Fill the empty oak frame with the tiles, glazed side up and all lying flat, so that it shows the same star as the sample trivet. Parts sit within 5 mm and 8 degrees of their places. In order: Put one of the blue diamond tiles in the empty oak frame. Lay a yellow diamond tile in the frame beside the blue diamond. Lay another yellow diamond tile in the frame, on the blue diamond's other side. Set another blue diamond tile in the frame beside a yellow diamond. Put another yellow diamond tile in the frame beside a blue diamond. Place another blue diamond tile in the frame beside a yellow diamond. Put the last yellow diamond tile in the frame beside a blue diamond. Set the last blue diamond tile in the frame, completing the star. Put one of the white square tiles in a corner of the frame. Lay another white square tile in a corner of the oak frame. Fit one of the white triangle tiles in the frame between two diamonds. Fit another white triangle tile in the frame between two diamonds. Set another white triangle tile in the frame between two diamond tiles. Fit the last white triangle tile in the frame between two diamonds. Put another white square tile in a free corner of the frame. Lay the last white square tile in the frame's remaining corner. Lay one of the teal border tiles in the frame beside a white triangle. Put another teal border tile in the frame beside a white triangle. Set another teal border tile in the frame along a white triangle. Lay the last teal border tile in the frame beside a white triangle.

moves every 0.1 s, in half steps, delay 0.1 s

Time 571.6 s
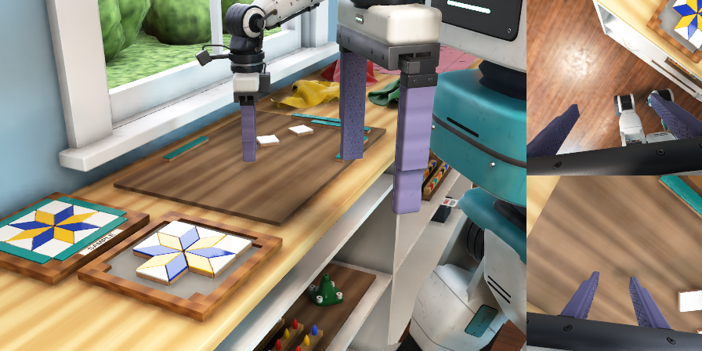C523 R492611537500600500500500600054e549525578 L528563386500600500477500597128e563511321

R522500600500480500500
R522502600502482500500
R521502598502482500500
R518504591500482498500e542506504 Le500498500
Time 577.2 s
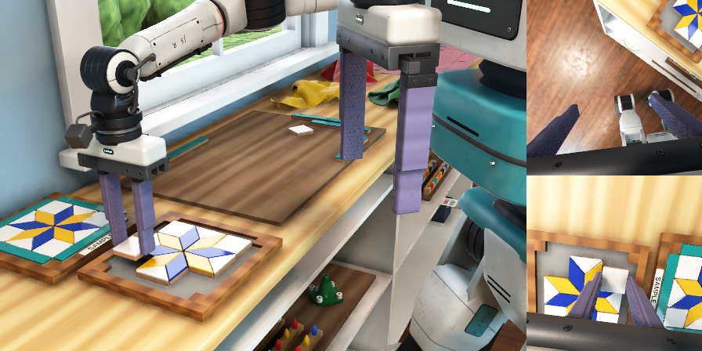C523 R449613442501600500413501549043e498531498 L528563386500600500477500597128e563511321

R497504495
hold
hold
R500502502
R500504502
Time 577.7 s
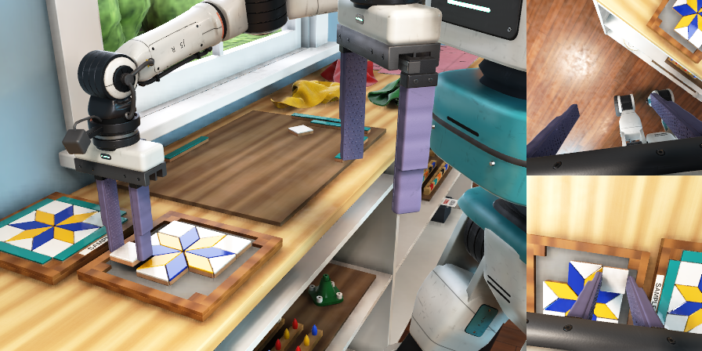C523 R448614441500600500413500549043e498532495 L528563386500600500477500597128e563511321

R501508502
R501510502
R502508500
R502506500
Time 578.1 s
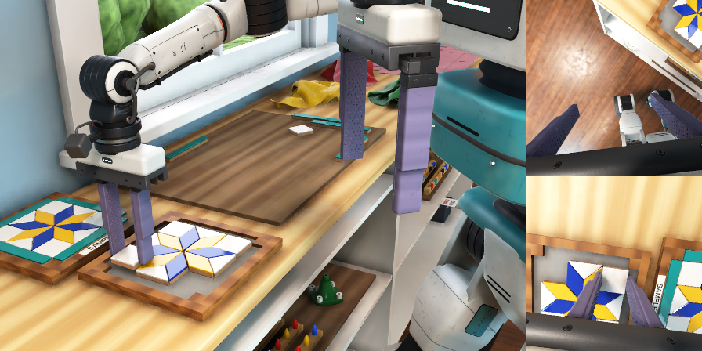C523 R449616442500600500413500549043e498532496 L528563386500600500477500597128e563511321

hold
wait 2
R500500500500500500510
R500500500500500500506
hold
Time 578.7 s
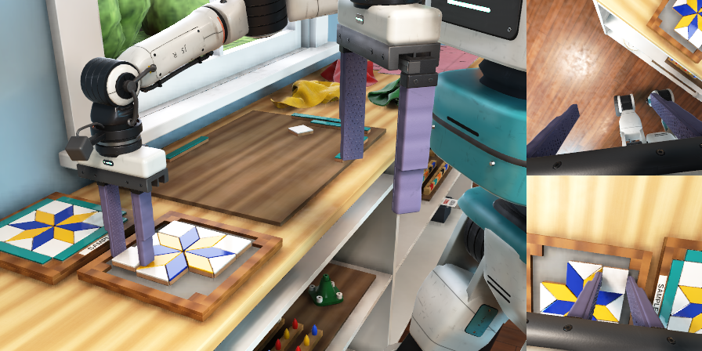C523 R449617442500600500413500549043e498533496 L528563386500600500477500597128e563511321

hold
R500498500
R500492500
R504482509500502500505
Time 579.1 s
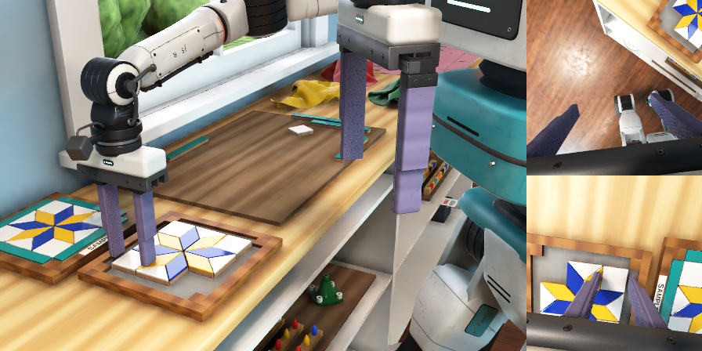C523 R449616442500600500413500549049e498533496 L528563386500600500477500597128e563511321

R512474528
R523476549500504500500
R532488570500508500500
R539496584500510500500
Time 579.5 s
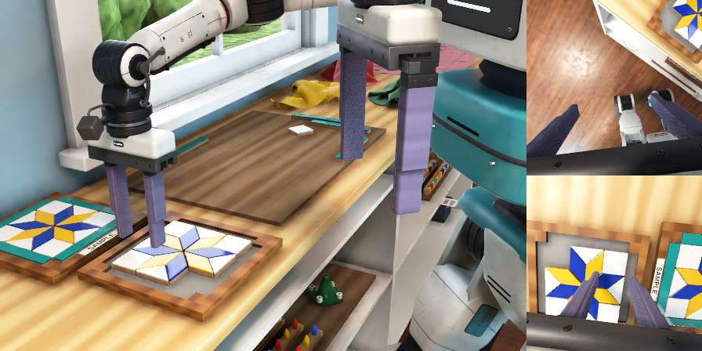C523 R453612449500600500414500551054e497529505 L528563386500600500477500597128e563511321

R545500592500510498500
R547500594500510498500
R547500594500510498500
R544500596500510498500
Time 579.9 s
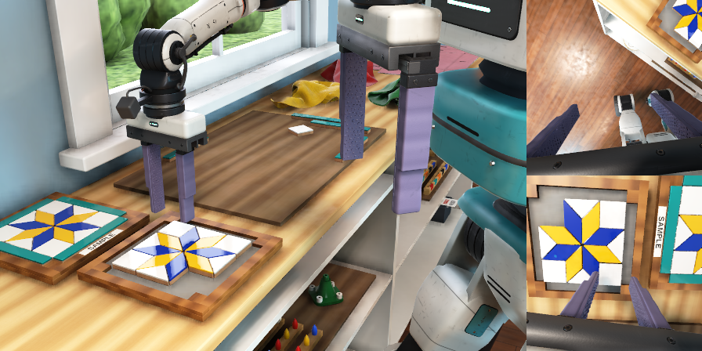C523 R462611469499600500418499558054e501527529 L528563386500600500477500597128e563511321

R544500596500510498500
R546502596500510498500e550488582 Le500500500
R546502596502510499500
R545500594500510498500
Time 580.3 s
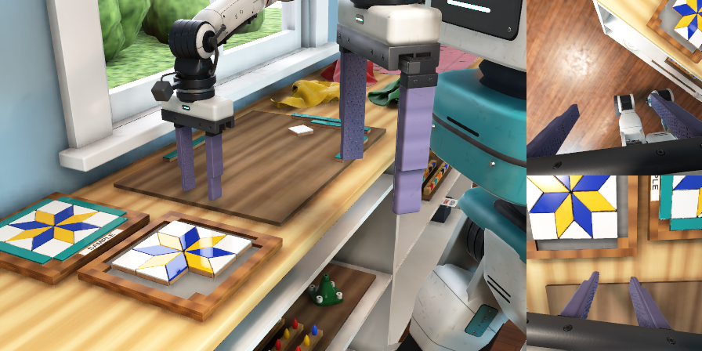C523 R472612491499600500423500564054e511525549 L528563386500600500477500597128e563511321

R547500594500510498500
R546500596500510498500
R544500596500510498500
R545500594500510498500
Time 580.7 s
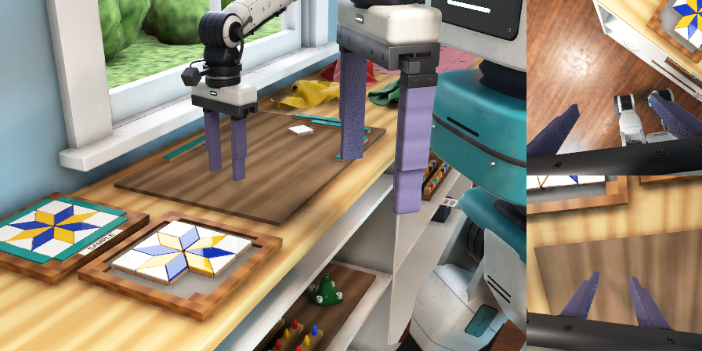C523 R482611512499600499428500570054e527524566 L528563386500600500477500597128e563511321

R545502594502510499500
R544500596502510499500
R546500596500510500500
R546500596500510500500
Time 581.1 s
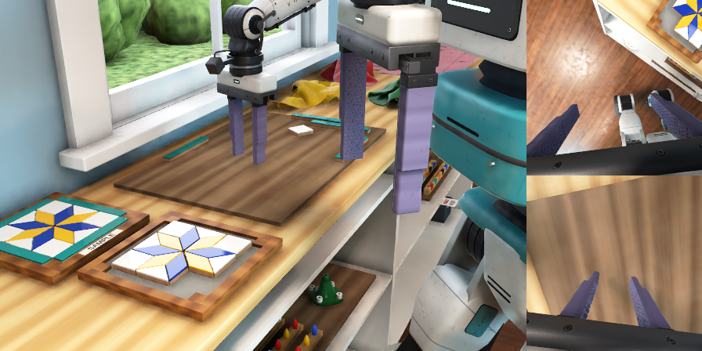C523 R492611533500600500434500575054e546524577 L528563386500600500477500597128e563511321

R545500594500510498500
R543500593500510498500e583502513
R544500596502510500500e583508506
R546500596502510500500
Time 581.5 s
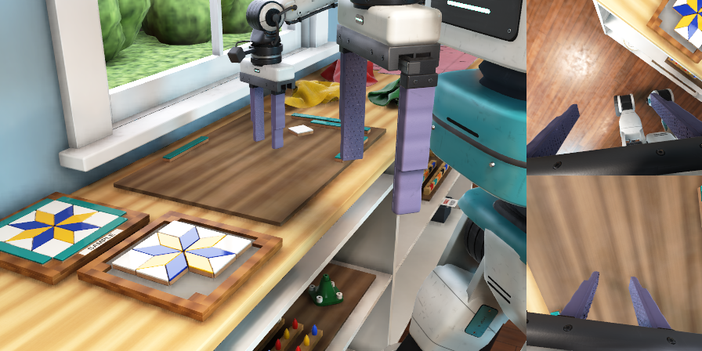C523 R502612554500600499440500580054e566524582 L528563386500600500477500597128e563511321

R546502596500510498500
R545502594500510498500
R542500595502510500500
R543502591502510500500e545506493
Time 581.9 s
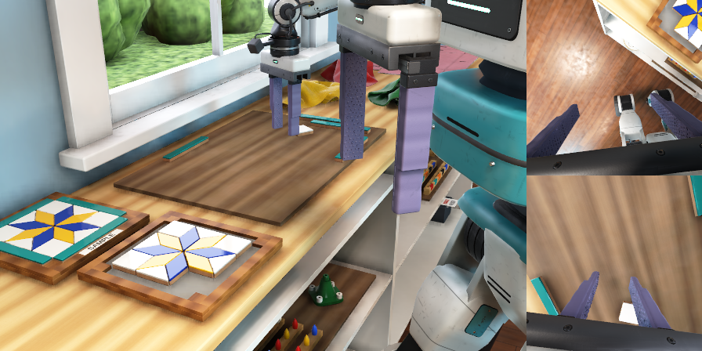C523 R512612575500600500446500584054e582525582 L528563386500600500477500597128e563511321

R539504582500510500500
R531510565500508500500
R520516544
R510516525502502499500
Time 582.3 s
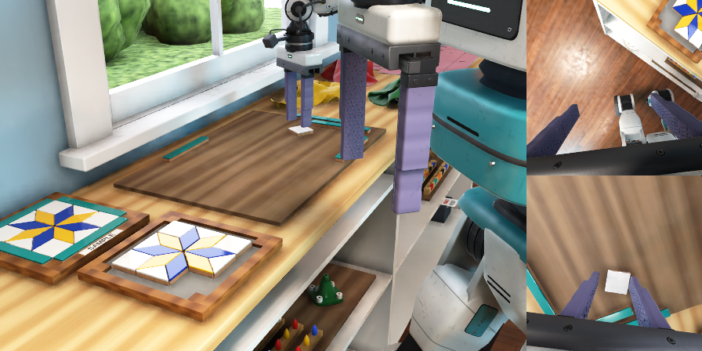C523 R520613591500600499452501588054e591525581 L528563386500600500477500597128e563511321

hold
hold
hold
R500508500
